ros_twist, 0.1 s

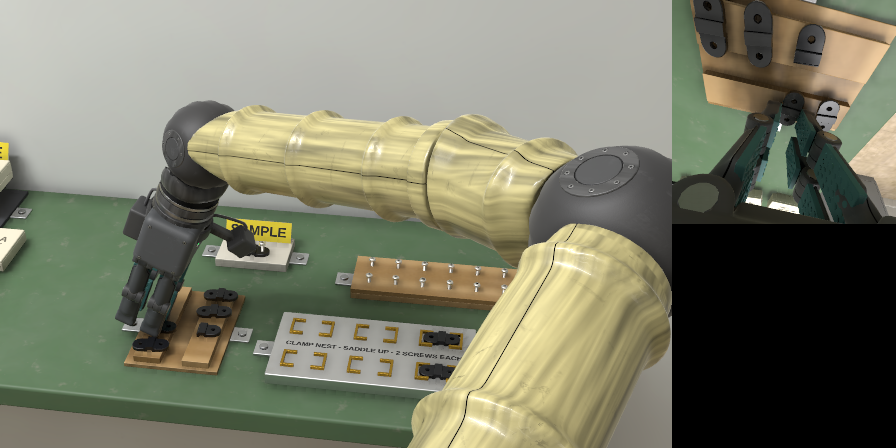R 743 206 839, -8 36 -93, -98 -20 1, 17. Camera -6 -358 1533, 77 34 -54, 41 -91 0

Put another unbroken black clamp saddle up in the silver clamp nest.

twist: {linear: {x: 0.011, y: -0.016, z: 0.080}, angular: {x: 0.00, y: 0.00, z: 0.00}}
gripper: {position: 0.012}
